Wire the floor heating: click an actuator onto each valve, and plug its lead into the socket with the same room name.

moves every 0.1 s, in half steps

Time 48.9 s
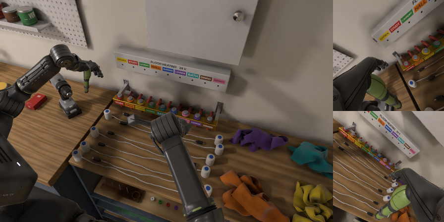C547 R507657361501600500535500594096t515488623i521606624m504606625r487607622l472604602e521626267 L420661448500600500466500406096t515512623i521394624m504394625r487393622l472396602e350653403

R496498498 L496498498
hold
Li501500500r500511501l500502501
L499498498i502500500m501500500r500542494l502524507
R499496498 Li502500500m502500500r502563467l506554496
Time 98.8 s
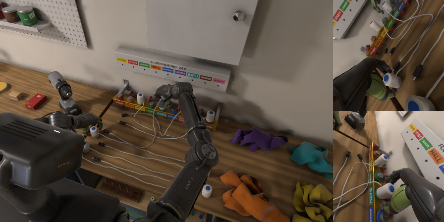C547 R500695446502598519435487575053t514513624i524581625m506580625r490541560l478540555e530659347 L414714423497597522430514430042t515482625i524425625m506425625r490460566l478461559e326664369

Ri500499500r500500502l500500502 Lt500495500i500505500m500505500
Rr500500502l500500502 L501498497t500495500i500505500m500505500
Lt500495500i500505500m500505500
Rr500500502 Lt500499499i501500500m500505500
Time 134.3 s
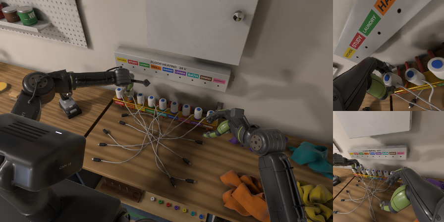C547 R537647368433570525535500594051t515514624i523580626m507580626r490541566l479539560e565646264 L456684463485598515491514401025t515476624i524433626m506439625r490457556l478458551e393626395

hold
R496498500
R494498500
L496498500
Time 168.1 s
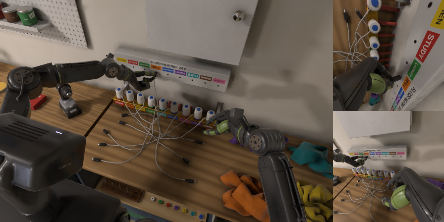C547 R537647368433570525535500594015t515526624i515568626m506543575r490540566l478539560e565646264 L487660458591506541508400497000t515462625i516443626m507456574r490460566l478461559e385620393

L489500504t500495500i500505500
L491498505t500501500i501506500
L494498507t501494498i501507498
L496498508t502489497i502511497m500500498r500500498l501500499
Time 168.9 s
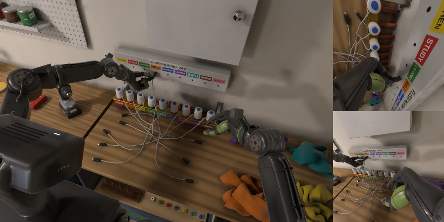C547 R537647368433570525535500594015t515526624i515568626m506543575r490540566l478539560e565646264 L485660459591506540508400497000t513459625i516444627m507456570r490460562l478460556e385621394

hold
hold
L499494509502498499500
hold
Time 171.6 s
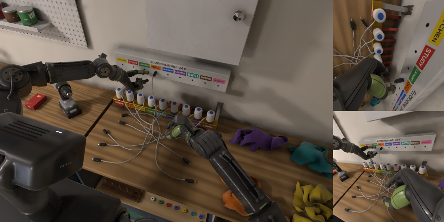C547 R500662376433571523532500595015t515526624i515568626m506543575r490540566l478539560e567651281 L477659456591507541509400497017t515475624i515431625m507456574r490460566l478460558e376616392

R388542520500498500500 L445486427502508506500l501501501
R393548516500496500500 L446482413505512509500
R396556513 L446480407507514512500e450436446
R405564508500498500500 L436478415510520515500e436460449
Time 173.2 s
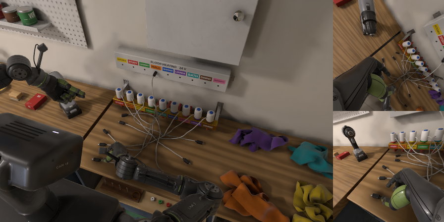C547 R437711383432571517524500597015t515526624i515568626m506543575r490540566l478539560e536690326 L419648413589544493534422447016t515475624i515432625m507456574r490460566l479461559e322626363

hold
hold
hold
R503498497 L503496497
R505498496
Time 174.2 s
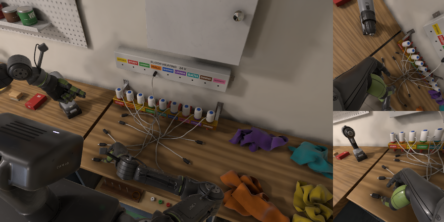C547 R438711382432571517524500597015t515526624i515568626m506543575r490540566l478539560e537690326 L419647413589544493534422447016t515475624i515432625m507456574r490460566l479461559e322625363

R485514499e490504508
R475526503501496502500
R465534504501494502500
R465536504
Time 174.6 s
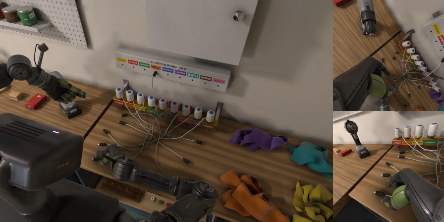C547 R431718383431571514520500598015t515526624i515568626m506543575r490540566l478539560e533693327 L419647413589544493534422448016t515475624i515432625m507456574r490460566l479461559e322625363

R469530503500498500500t500504501i500494500
R479520501
R489510500t500505500i501493500
Rt500506500i501493500
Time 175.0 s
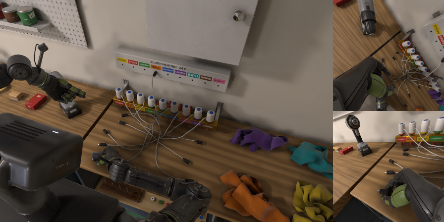C547 R427721384431571514520500598009t516529625i515563626m506543575r490540566l478539560e528696328 L419647413589544493534422448016t515475624i515432625m507456574r490460566l479461559e323625363

Rt499506500i501493500
Rt499506500i501493500
Rt499502499i501494499
Rt500512496i502488496m500500498r500500499l500500499
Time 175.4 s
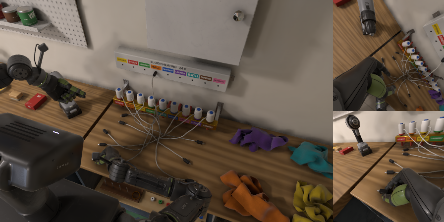C547 R427721384430571514520500598003t517532625i516557626m506543575r490540566l478539560e528696328 L419647413589544493534422447016t515475624i515432625m507456574r490460566l479461559e323625363

Rt501522491i504479490m500500497r500500497l501500497
R501502497t502531487i505473486m500500497
Rm500500497r500500497l501500497
Rm500500497r500500497l501500497
Rm500500497r500500497
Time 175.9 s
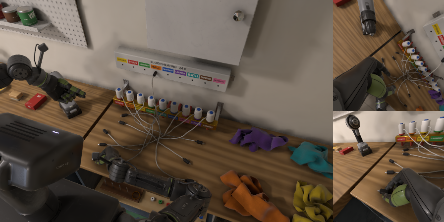C547 R427721384430570514520500598001t517534624i516556626m506544571r490540563l479539556e528696328 L419647413589544493534422448016t515475625i515432625m507456574r490460566l479461559e323625363

R503498497m500500497r500500497l500500498
R507488495m500500497r500500497l500500498
R512474493e514482508
R523452494497504503500t501522492i504480491m500500497r500501497l500501498e521472509
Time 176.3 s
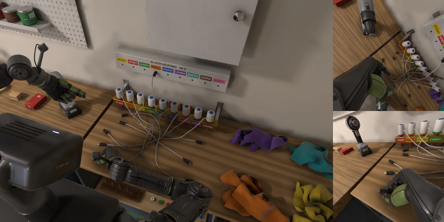C547 R428719383431571514520500598001t516534624i516556626m506544567r491540559l479539553e529695329 L419647413589544493534422448016t515475625i515432625m507456574r490460566l479461559e323625363

R535436498491510505500t500514496i502487495m500500497e524468508
R548428503485520510500e524466506
R557428509477530513500m500501498r499501499l500501499e524466506
R563430515472536517500e522466507
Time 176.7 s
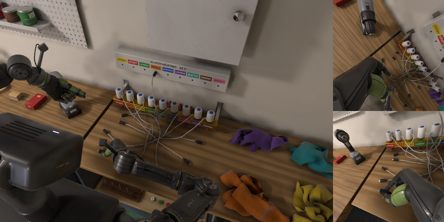C547 R436707384428568516531510595001t516533625i516556626m506544564r491541557l479540552e535688330 L419647413589544493534422447016t515475624i515432625m507456574r490460566l479461559e322625363

R564430517470538517500t501517494i503484494r499502499l500501499
R566430516468538518500t502520493i504481492
R566430516468538518500t502523491i504478490
R566432518471538519500t503525490i501475488
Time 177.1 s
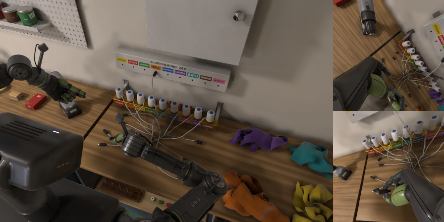C547 R452690389425562524555539574000t513535624i524555626m506545563r490542556l478542551e538680332 L419647413589544493534422448016t515475624i515432625m507456574r490460566l479461559e322625363

R567432520472540521500t507526489i498473486
R567436524472540523500t509527488i502472485
R566440529477538525500t510528488e514468503
R566442533481538529500i505472486
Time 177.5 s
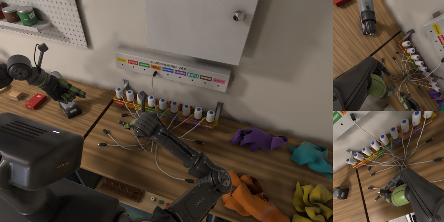C547 R467676396423554535564562545001t514535624i517556626m506545563r490543556l478542551e541673333 L419647413589544493534422448016t515475625i515432625m507456574r490460566l479461559e322625363

R567444537484540532500
R566448540487540533500
R563454543487540533500
R556466554491540533500
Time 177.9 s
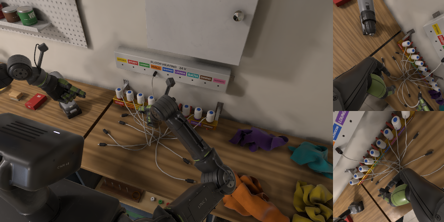C547 R481664405425541553556581518001t519534625i516556626m506545563r490543556l478542551e543670333 L419647413589544493534422447016t515475625i515432625m507456574r490460566l479461559e322626363

R549480563495540534500t501528488
R544492571498540535500
R540500579501540536500
R539504582502540535500
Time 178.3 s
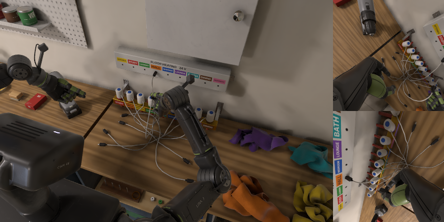C547 R491662422436524573536593501001t519534625i516556626m506545563r490543556l478542551e540673335 L419647413589544493534422448016t515475625i515432625m507456574r490460566l479461559e322626363

R536504580502538535500e475510518
R535502577502534529500e473502521
R534500573505530524500e473496525
R527498567504522518500
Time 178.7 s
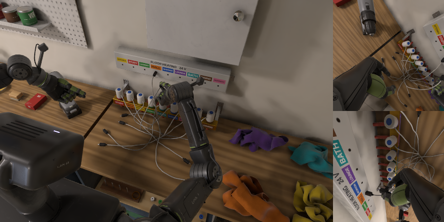C547 R499662440453510588514599496001t519534625i516556626m506545563r490543556l478542551e534673339 L419647413589544493534422447016t515475624i515432625m507456574r490460566l479461559e322625363

R522498558503512509500
R517496541502506506500
R511496524501504504500
R506498511t500525490i505475489
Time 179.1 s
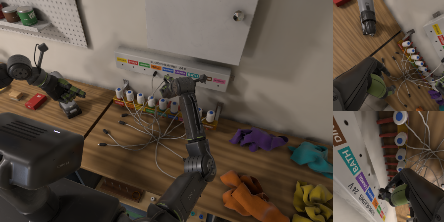C547 R503663451459507591508600496001t519535624i516556626m506545563r490543556l478542551e530671344 L419647413589544493534422448016t515475625i515432625m507456574r490460566l479461559e322626363

R503498501502502499500t498517494i503483493m500500499
Rt498513496i502486495
hold
hold
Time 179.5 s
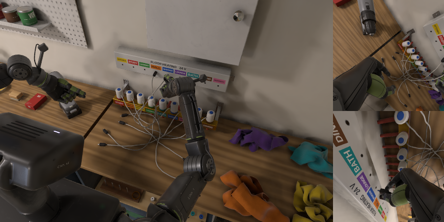C547 R503663451460506591508600497002t516534625i516557626m507545562r490543556l478542551e529671344 L419647413589544493534422447016t515475625i515432625m507456574r490460566l479461559e322626363

hold
hold
R502500499
R503506501
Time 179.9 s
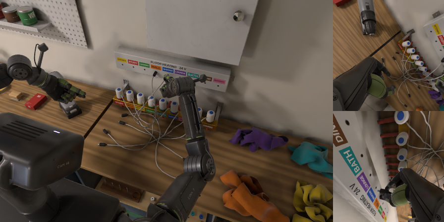C547 R503663451460506591508600497002t516534625i516557626m507545562r490543556l478542551e529671344 L419647413589544493534422447016t515475624i515432625m507456574r490460566l479461559e322626363

R501508502498500501500
R501508502
hold
hold
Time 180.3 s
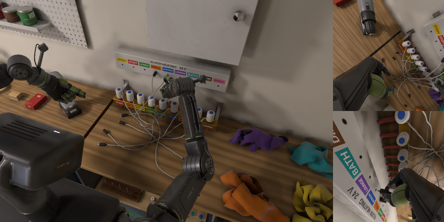C547 R503665452460507591508600496002t516534625i516557626m507545562r490543556l478542551e529671344 L419647413589544493534422448016t515475625i515432625m507456574r490460566l479461559e322626363

hold
hold
hold
R504498500498498501500
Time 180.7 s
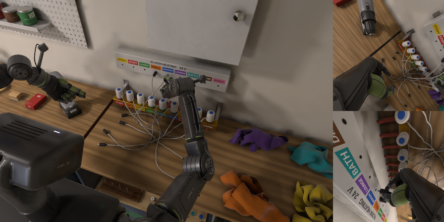C547 R503665452460507591508600496002t516534625i516557626m507545562r490543556l478542551e529671344 L419647413589544493534422447016t515475624i515432625m507456574r490460566l479461559e322626363

R507498506496498501500
R505498509496498501500t502514496
R505498507
R505500502
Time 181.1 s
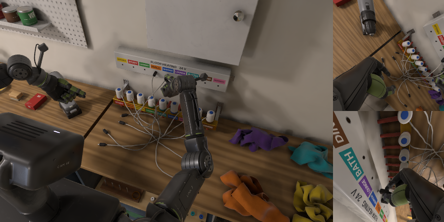C547 R504665454458509590507600494002t516534625i516557626m507545562r490543556l478542551e527669346 L419647413589544493534422448016t515475625i515432625m507456574r490460566l479461559e322626363

R504500500
R504498500t502517494i503483493m500500501
R504494500t503520493i504480492
R503494501t503522491i504478490
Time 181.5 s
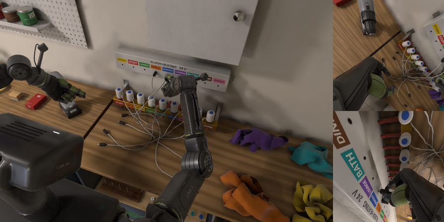C547 R505665454458509590507600494001t515534625i518557626m507545563r490543556l478542551e527668346 L419647413589544493534422447016t515475624i515432625m507456574r490460566l479461559e322625363

R498494505t504524490i503475488
R498494505t506526489i501472485
R500494504t507527489i503471485
Rt508527489
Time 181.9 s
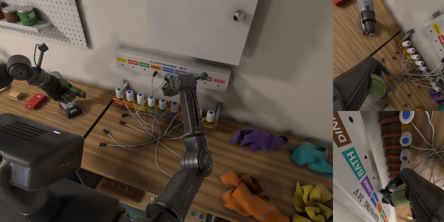C547 R505665455458509590507600493001t514535624i516556626m507545563r490543556l478542551e527668347 L419647413589544493534422447016t515475625i515432625m507456574r490460566l479461559e322626363

Rt508527488i506472486
hold
hold
hold
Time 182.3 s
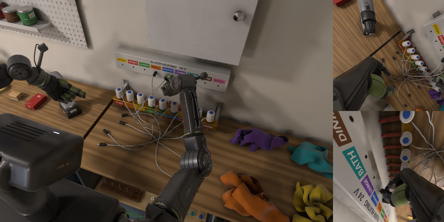C547 R504665455458509590507600494001t515535624i516556626m507545563r490543556l478542551e527668347 L419647413589544493534422447016t515475624i515432625m507456574r490460566l479461559e322626363

hold
R503496503
hold
R504496505
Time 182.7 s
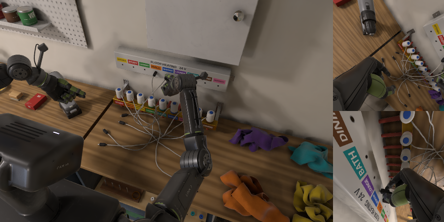C547 R505665455458509590507600493001t515535624i516556626m507545563r490543556l478542551e526668347 L419647413589544493534422447016t515475625i515432625m507456574r490460566l479461559e322625363

R503496507
R503496509
hold
hold
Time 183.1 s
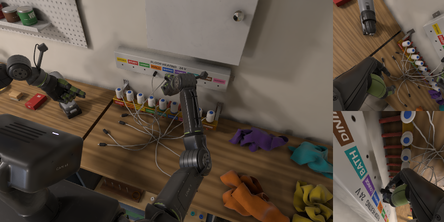C547 R505664456458509590507600493001t515535624i516557626m507545563r490543556l478542551e526667347 L419647412589544493534422447016t515475624i515432625m507456574r490460566l479461559e323625363

hold
R503496501t504514495i503485494
R501498497t501500500i500499500
R499498498t500498500i500502500
R501498497t500496500i499504500
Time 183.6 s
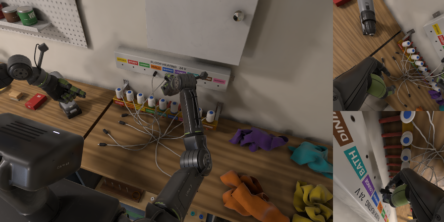C547 R505665456458509590507600493003t515533624i516558626m507545563r490543556l478542551e526667347 L419648413589544493534422448016t515475624i515432625m507456574r490460566l479461559e323625363

Rt500494500i499508499m500500502r500499502l500499501
Rt500494500m500501504r501497503l501497503
Rt500498500i500504500m500500505r500498506l501498505
Rm500497506r500499504
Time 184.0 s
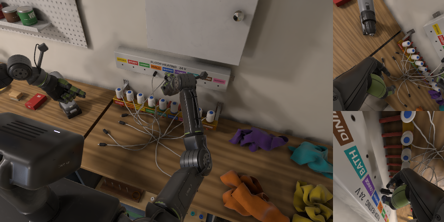C547 R505664456458509590507600494013t515527624i515566625m507545567r490540559l479539554e526668347 L419647413589544493534422448016t515475625i515432625m507456574r490460566l479461559e322626363

Ri500499500m500498505r500500503l500500502
R500498496t500501500m500500505r500500502l500500502
R499498492r500500502
R498496488502502499500m500500502r500500502
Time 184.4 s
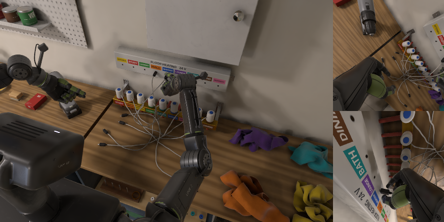C547 R504664455458509590507600494011t515529624i515565625m507544573r490540563l478539557e527668347 L419647413589544493534422447016t515475624i515432625m507456574r490460566l479461559e322626363

R496496484504502499500r500500502l500500502
R493496481504500499500r500500502
R494496483504500500500m499500501r500500502
R497496486l501500501
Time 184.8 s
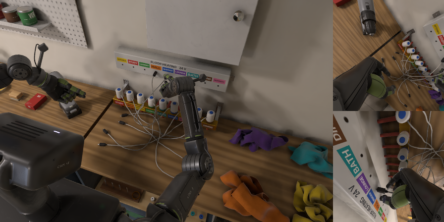C547 R503664453459507591508600496010t515529624i515565625m507543574r490540565l478539559e528671345 L419647413589544493534422447016t515475624i515432625m507456574r490460566l479461559e322626363

hold
hold
hold
Rt500504500i500495500
R499498498501500497500
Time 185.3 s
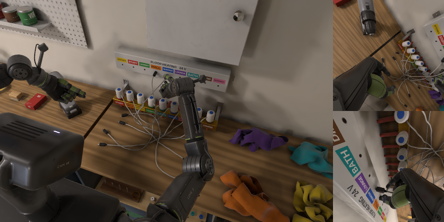C547 R503664452459506591508600497007t515531624i515563626m506543574r490540566l479539559e529671344 L419647413589544493534422448016t515475624i515432625m507456574r490460566l479461559e322626363

Rt500504500i500495500
Rt500504500i501494500
Rt500504500i501495500
Rt500504500i501494500
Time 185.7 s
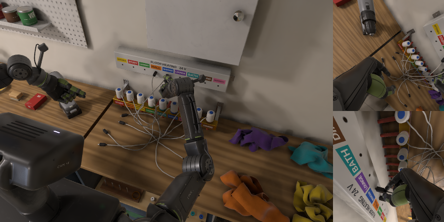C547 R503664452459506591509600497000t515535624i516557626m506543574r490540566l479539559e528671344 L419647413589544493534422448016t515475624i515432625m507456574r490460566l479461559e322626363

R503498497t500504500i501494500
R506498498t500504500i501494499
R507496502t500501500i500496499
R506496504t500507498i501490497m500500499r500500499l500500499
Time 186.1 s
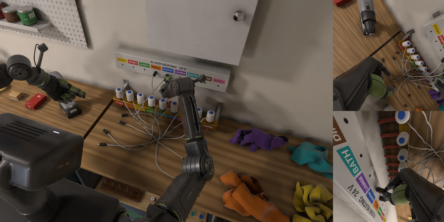C547 R503664452459506591509600497000t515537625i516554626m506543574r490540566l479539559e528671344 L419647413589544493534422447016t515475625i515432625m507456574r490460566l479461559e322626363

R508496510t501513496i502485495m501500497r500500497l500500497
R510496515t502516494i503482493
R511494519t502512496i502487495m500500497r500500497l501500497
R513494523t502509498i502491497m500500497r500500497l501501498
